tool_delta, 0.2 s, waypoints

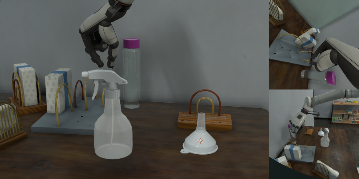R -92 229 1115, 16 94 29, -88 0 47, 3, tips 21 49 176, 22 84 178, 9 62 105, -14 57 94, -30 55 85. Camera 400, 0 27 96, 100 1 0

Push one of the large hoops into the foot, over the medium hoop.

R494535498498497483499t500500500i500500500m500499499r500500500l500500500
